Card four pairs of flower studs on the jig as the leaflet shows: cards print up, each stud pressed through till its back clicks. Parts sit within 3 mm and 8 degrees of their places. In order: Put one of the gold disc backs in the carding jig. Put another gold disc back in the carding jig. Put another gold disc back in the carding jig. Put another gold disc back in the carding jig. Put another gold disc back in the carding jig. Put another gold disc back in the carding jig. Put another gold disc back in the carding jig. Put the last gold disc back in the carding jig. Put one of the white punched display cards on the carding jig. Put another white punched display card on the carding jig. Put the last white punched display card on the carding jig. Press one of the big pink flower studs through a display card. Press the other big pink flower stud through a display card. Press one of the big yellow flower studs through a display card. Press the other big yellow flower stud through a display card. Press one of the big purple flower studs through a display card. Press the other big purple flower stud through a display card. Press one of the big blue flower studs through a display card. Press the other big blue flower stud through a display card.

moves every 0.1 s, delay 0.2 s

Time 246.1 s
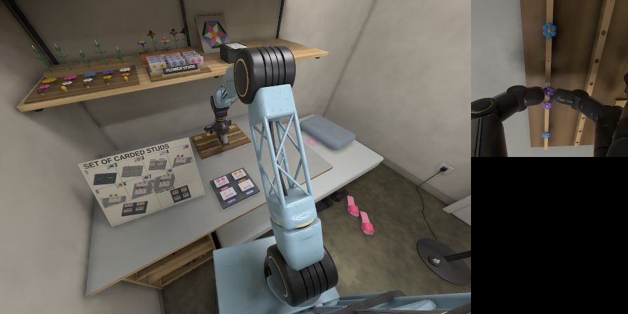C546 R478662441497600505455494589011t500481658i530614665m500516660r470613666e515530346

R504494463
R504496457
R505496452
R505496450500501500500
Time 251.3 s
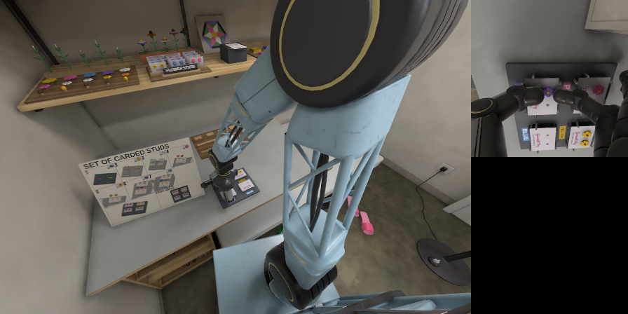C546 R486667352497600506457493590011t500480657i530609669m500515659r470610668e526503295

R500506500
R500507500
hold
R500500500
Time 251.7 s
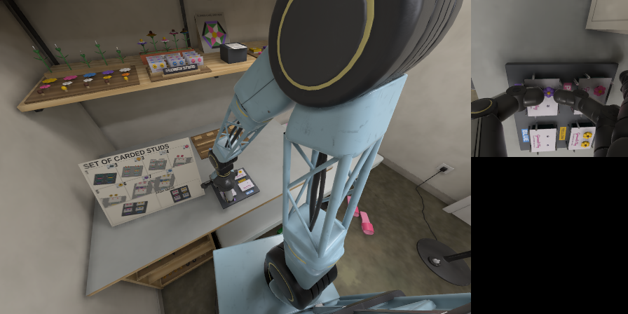C546 R486668352497600506457493590012t500480657i530609669m500516659r470610668e525503296

hold
hold
hold
hold
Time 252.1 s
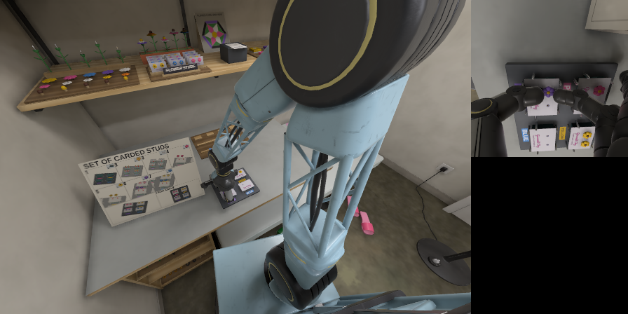C546 R486668352497600506457494590012t500480657i530609669m500515659r470610668e526503295

hold
hold
R501500499m500498499
Rt500501500m500499500
R500499500t500499500m500501500
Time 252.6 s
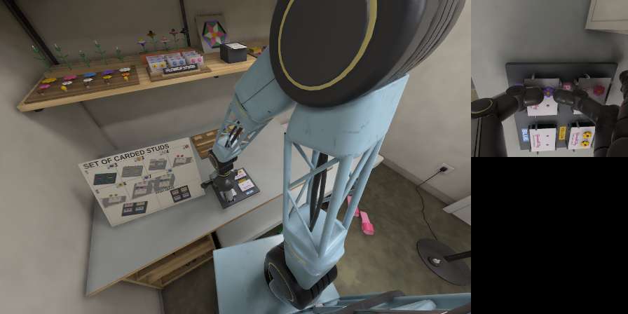C546 R486668352497600506457493590012t500480657i530609669m500515660r470610668e526503295

hold
R500500500t500498500m500501500
Rt500497500i500505497m500504500r500505497
Rt500498500i500510493r500510493
